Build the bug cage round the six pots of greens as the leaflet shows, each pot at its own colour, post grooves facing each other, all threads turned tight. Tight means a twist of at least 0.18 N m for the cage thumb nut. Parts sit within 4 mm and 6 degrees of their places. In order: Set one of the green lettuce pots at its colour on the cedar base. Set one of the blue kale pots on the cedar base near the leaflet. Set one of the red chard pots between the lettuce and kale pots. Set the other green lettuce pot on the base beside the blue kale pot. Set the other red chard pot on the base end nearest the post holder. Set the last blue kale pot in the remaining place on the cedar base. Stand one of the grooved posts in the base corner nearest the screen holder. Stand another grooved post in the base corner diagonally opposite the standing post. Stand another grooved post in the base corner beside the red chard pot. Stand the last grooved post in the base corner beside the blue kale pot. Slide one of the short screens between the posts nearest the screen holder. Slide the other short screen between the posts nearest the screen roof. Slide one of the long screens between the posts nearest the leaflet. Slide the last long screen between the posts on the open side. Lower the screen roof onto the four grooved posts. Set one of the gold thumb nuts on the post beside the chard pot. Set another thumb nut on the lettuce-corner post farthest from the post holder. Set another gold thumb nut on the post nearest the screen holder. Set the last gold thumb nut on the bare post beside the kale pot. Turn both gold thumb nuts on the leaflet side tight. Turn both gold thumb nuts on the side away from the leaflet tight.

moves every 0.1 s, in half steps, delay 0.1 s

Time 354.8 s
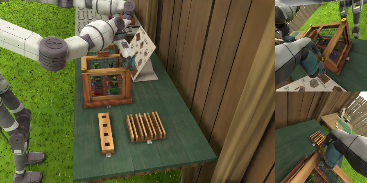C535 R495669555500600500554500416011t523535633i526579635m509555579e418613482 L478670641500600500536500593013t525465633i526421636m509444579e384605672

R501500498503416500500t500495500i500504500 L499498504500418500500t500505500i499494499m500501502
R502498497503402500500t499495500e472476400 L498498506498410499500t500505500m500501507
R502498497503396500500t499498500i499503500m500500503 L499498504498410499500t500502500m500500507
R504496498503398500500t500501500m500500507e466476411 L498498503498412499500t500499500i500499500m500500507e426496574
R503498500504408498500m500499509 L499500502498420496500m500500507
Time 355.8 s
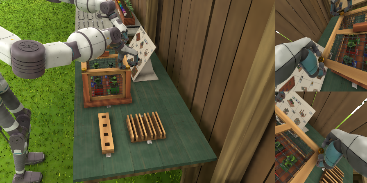C535 R496669555500600498585501553017t524532634i526584635m508554592e407602448 L478669643499600500412499547018t524469633i525416635m509446592e355605705

R503500502504438498500 L499500502501438498500
R506496502503436500500 L499500502501438498500
R503500502502436501500 L498502499501438498500
R502498504503436500500 L498502499500436500500
R502498504503432500500 L498500499502426501500
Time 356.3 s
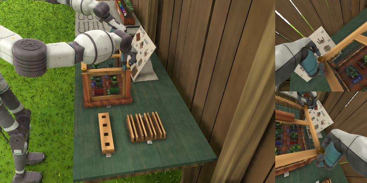C535 R497669555501600499541501591017t524532634i525584635m508554593e409602450 L477670643500600499400500491018t524469633i525416635m509445593e354607705

R502500504502428501500 L498502499502418501500e544514460
R501500506502422501500 L497502498502408501500
R501502506500414500500 L498502499503400502500
R501502506500412500500 L498502496503402502500e568520421
R498500506497416500500 L498500496503412502500
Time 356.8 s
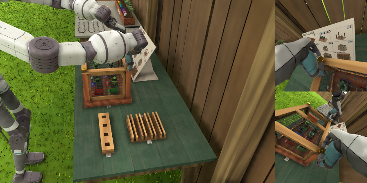C535 R497670556501600501470499595017t524532634i525584635m508554593e415607467 L476670643500600498440498420018t524469633i525416635m509445593e365613693

R498500506497432500500t499504500i500497501 L498500496503430502500t500496500i501504500
R496504505497450500500t500505500i501496501 L495508496505448504500t500495500i501505500
R497504500497470500500i501495500 L497506498503468502500
R500498500497486500500i500495500 Li500505500
Rt500498499i500499499 Lt500502500i500501500
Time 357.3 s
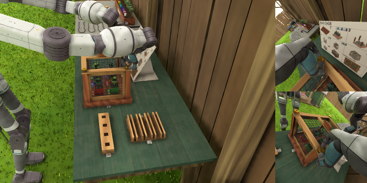C535 R497670557500600501429499570011t524536634i526580636m508554593e421605489 L476670642501600499486499401012t524465633i526420635m509445593e376617679

Rt500500498i500497498m500500499 L498500499502500501500t500499498i500503498m500500498
Rt500504497i501495497m501499496 Lt501495497i501505497m500501496
Rt501505498i501494498
Rt501506498i501494498m500500496 L500500500t501494498i501506498m500500496
Ri501494498m500500496 Lt500494499m500500496
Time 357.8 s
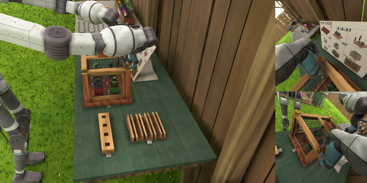C535 R496670557500600500428500570009t524536632i526578634m509553589e422604491 L476670642500600500486500401010t525464632i526422634m509446589e376617678

R498502499t500506499i501494498m500500496 Lm500500496
Rm500500496 Li501506498m500500496
R500504500m500500496 Lt500493498m500500496
Rm500500496
Lt501493498i501507498m500500497
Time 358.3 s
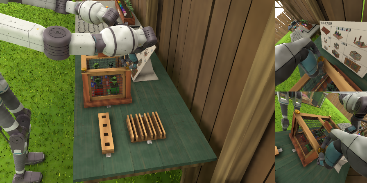C535 R496670557500600500429500570009t524537633i526578635m509553583e422604491 L476670642500600500486500401010t524464633i526422635m509446582e376617678

Rt501506498i501493498m500501498
R500502500500504500500 L500500500500504500500m500499498
R501502498500518500500e496500472 L502500501500518500500e493490517
R501502498500534500500m500502498 L502500501500534500500
R502500497500554500500 L502500501500554500500
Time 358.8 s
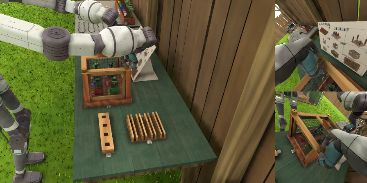C535 R497670557500600500435501576009t524537632i526577635m509554580e421604488 L476670642500600500477500403010t524464633i526422635m509445579e375616679

R501502496502572501500e472516400 L502502501500574500500e454482566
R502502494502584501500 L502500504498590499500
R501502496502588501500 L502500504498598499500e433476578
R501500496503586500500 L503500502498598499500
R500502497503580500500e466486418 L503500502498592499500
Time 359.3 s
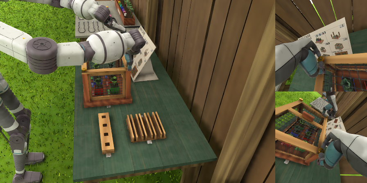C535 R497670556500600498500502600010t524537633i526577635m509556578e414607465 L477670643499600501416500446010t525464633i526422635m509445579e363611695

R498504496503572500500 L503500502497580498500
R498502496503566500500 L504500501497570498500e469482532
R498504496501564498500 L504500501496564499500
R498504496500562500500e486498475 L503500500497562500500
R498502496500562500500 L503500500497562500500e497476508
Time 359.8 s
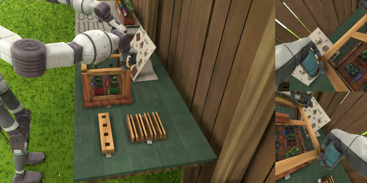C535 R497670555500600499560501580010t524537633i526577635m509556578e408602449 L477670643499600501401499513010t525464633i526422635m509445579e354606705

R497504498500562500500 L503500500498562499500
R497504498500562500500 L503500500498562499500
R497506498498564499500 L504500498497564500500
R497504498498568499500 L504500498497566500500
R497506498498572499500 L502500497499570502500
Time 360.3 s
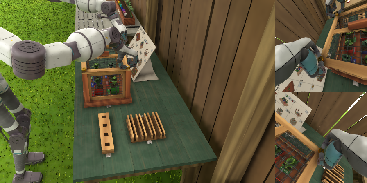C535 R496670555500600500594500533010t524537632i526577635m509556578e407603449 L478670643500600501425500566010t525463633i526422636m509445579e356604704

R497506498497584500500e522518551 L502500497500576500500
R497506498496598502500 L502500497500584500500
R496506499496604502500e535522590 L501502496502590501500
R496506502494604501500 L501502496502592501500
R496506502494596501500 L501500496502588501500
